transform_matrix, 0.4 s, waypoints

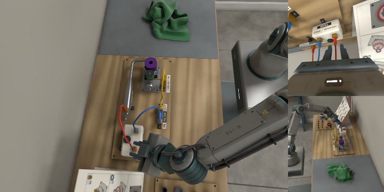R 598 419 122, 65 -17 -74, 26 97 1, 26. Camera 528 467 759, 8 -35 -93, -100 -7 -6
matrix: -0.712 0.261 0.652 0.598 0.198 0.965 -0.169 0.419 -0.673 0.009 -0.739 0.122; gripper: 0.026

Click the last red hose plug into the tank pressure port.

matrix: -0.816 0.261 0.517 0.558 0.226 0.965 -0.130 0.431 -0.533 0.011 -0.846 0.207
